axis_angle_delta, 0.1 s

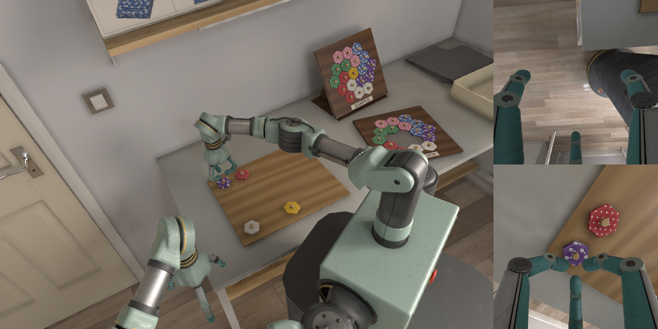R 669 -139 857, 0 0 -100, -94 33 0, 23, tips 0 -20 132, 17 10 132, -17 10 133. L 375 254 958, 0 0 -100, 0 -100 0, 142, tips 0 82 147, 71 -41 147, -71 -41 147. Base. Camera -57 435 1781, 51 -50 -70, -78 -61 -14

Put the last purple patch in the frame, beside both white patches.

right position: -0.1 -0.1 -2.1; rotation: -0.67 0.11 -0.74 0.1; gripper: 2.3; thumb: 0.0 -0.1 0.0; index: 0.0 0.0 0.0; middle: 0.0 0.0 0.0
left position: 0.0 0.0 0.0; rotation: 0.92 -0.38 0.02 0.1
base: 0.0 0.0 0.0
